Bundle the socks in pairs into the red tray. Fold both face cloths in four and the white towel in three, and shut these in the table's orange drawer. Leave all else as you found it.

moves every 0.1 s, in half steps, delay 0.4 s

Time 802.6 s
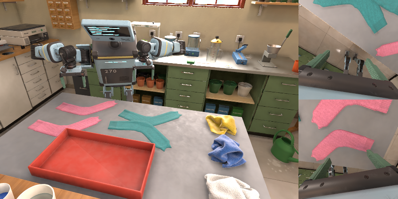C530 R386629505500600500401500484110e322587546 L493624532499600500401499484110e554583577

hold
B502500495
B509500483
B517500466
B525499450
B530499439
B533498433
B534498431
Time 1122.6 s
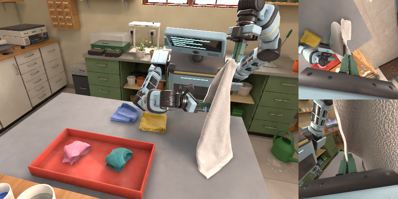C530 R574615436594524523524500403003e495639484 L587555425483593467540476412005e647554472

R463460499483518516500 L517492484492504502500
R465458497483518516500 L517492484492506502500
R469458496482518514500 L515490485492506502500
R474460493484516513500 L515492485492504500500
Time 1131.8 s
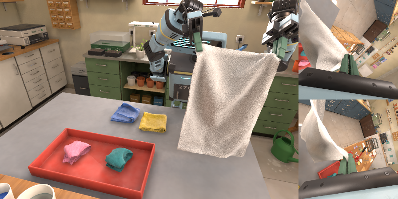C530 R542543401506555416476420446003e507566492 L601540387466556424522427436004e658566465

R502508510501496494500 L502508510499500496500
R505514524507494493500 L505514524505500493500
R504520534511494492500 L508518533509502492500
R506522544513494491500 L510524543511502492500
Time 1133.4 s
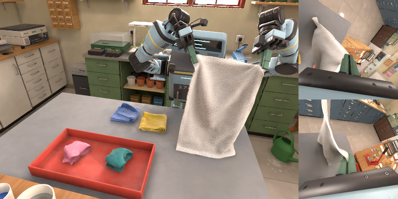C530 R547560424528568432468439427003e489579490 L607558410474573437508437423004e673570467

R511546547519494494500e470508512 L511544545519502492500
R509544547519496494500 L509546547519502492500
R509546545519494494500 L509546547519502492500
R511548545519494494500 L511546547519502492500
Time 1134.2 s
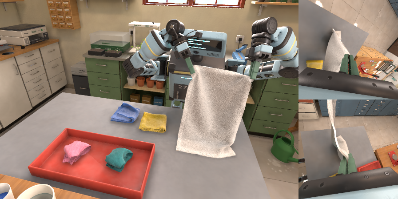C530 R552580445539581456471465411003e479590490 L611577431482590459498458409004e681575468

R511544545518494497500 L511544545519502494500
R509544545516496497500 L511542545517502495500e515510505
R509544547516496497500 L511542549517502495500e518510507
R509544549516496497500 L510544551519502494500e515514503
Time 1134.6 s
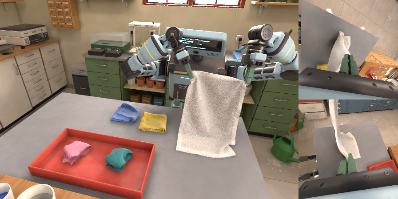C530 R554589454543584466473476407003e475591492 L613586440485594470495469405004e683578468

R511546549518494499500 L509546549519502494500e515518501
R511548549518494499500 L511548549519504494500e515520501
R509546549516496499500 L512546551519504494500e515518503
R510546551516496499500 L512546551519502494500e515518503
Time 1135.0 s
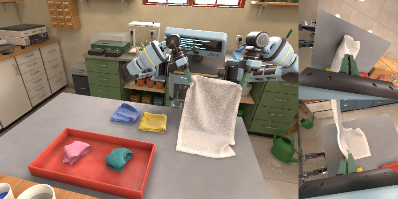C530 R556598464546586477475488404003e473598492 L616595450489598482493481402004e687581469

R512546551516496499500 L512544551519502494500e515518503
R511546549516496499500 L511544549519502494500e515518503
R509544547516496501500 L511544549517502495500
R509542545515496501500 L511542547518502497500
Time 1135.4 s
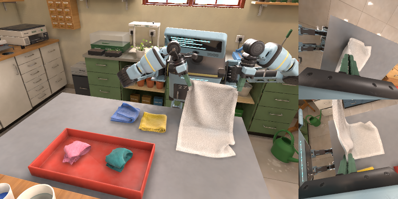C530 R559609476547588491479501402003e471605492 L618607462494600497490497401004e691586470

R508540543514496499500 L510540543518502497500
R510538541514496499500 L510538541516502497500
R507536537512496500500 L508536539514502497500
R507534535510498500500 L507532535514502497500
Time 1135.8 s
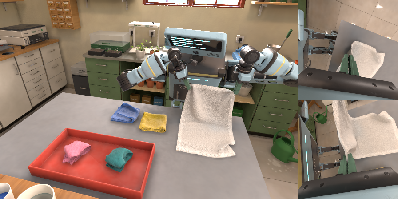C530 R561618485547588500481511402003e470610492 L621615472497600508489508401004e693589470

R506528529510498498500 L506526529511502496500
R503516518 L503516518508502498500
L501506506504500499500
hold
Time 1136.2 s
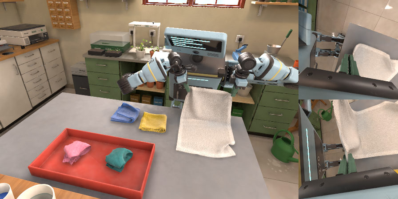C530 R562626494547588510483520403003e470615492 L622624480500598519487519403004e696593471

hold
R500500500502500500500
hold
hold
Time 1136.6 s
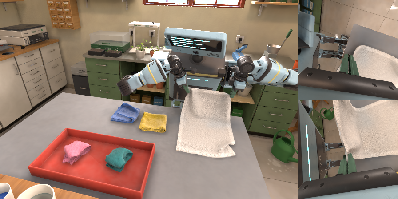C530 R563629497548587513484523404003e470619493 L623626483501597524487524404004e696595471

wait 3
R497484484496500501500 L497484484494502503500
R494466467490502502500 L494468467489504504500e494480501
R492456457486504501500 L492458457485504505500
R491456453486504501500 L491456453483506505500
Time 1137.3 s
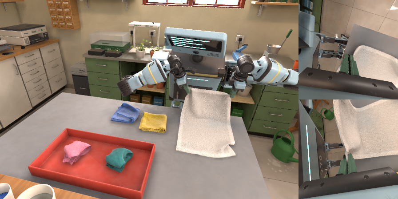C530 R563629497548587513484524404003e470619493 L623626483501597524487524404004e696595471

R491454451486504501500 L491454451481506506500
R490450449484504501500 L490452447481506506500
R490448447482504499500 L487450445479506506500
R489448445482504499500 L487448445479506506500
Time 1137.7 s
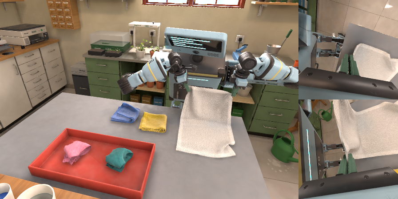C530 R562623491548588507483517403003e470614492 L622621478499598517485517403004e695592471

R489448445482504501500e504460501 L489446445479506506500
R491444443482506501500 L489446443478506504500e483476497
R491444445482506501500 L489446443478508504500e484474499
R489446445482504501500 L489448443478508504500
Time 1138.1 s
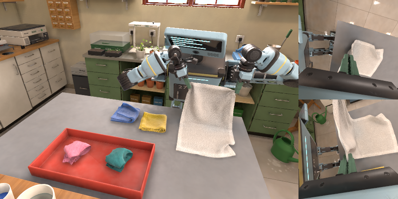C530 R560613480547588496480506402003e471608492 L620610466495600504480502402004e692588470

R489448445482504501500 L491448445478506504500
R491448445480506502500 L489448445478506504500
R492448447480506502500 L489448445478508504500
R492448449480506504500 L492448447478510504500
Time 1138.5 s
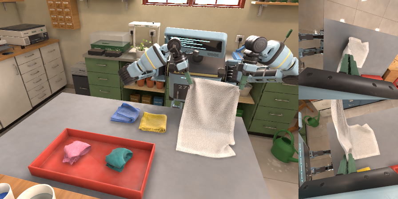C530 R558601468546587483477494403003e473600491 L617599454491599489475487404004e688583469

R492448447480504504500 L492448447478508504500
R494446446480504504500 L492446447478508504500
R494446446480506502500 L494446446480510504500
R496446446480506502500 L494446446480510504500
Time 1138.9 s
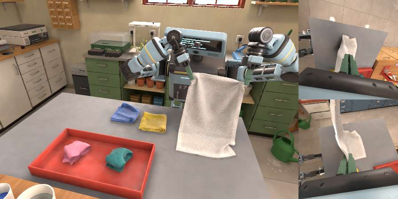C530 R555590456544585470474481406003e476593491 L615587443487596475471472409004e684580468

R495446444478506502500 L495446444478510502500
R496446446478506502500 L494446446478510502500e485478505
R496446446478506502500 L496446446478510502500
R498448447478506504500 L496448446478510500500
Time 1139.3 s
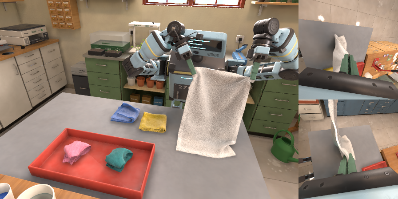C530 R554579445541581457471467410003e480586491 L614576431482591462466458416004e680576467

R498452447478506504500 L496450448478510500500
R498452449478506502500 L496452448480510500500
R498454449480506502500e519476504 L496454450479508498500
R499456451480504502500 L496456450479508498500
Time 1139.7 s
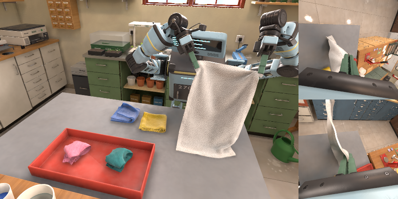C530 R553566432537573443468452418003e486579491 L613563418477583449460444427004e675571467

R499460453480504502500 L499458451479508496500
R499462453480506504500 L501460451479508496500
R503464453480506504500 L501462451477508494500
R503464453478506502500 L503464451476508492500
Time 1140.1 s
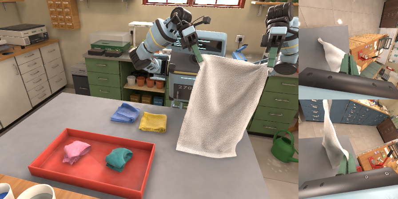C530 R552557422533566432467441426003e490575491 L612554408474576440456436437004e671569467

R505466452478506502500 L503464451478506492500
R503468455480506504500 L503464453478506492500
R504470458482504503500 L501466455480506492500e472504493
R505470462482504501500 L504470458480504492500
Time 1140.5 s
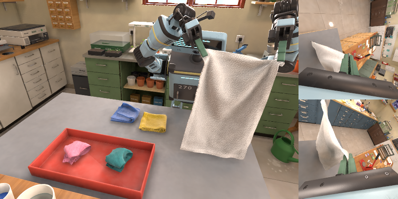C530 R552549412529557423466431437003e496571491 L612545398473567431450429451004e667566467

R503474465484504501500 L503476461482504491500
R504478469486504503500 L502476469484504493500
R503488483 L502486481
R501494496
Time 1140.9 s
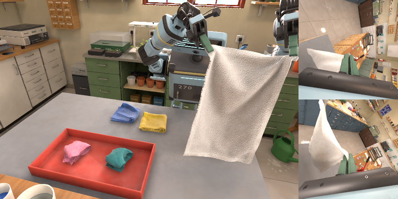C530 R553542402524546415466422448003e502569490 L613537387473557422444425465004e661565466

R498498500
R498500500498500500500 L498500502
R500500500
R500500500
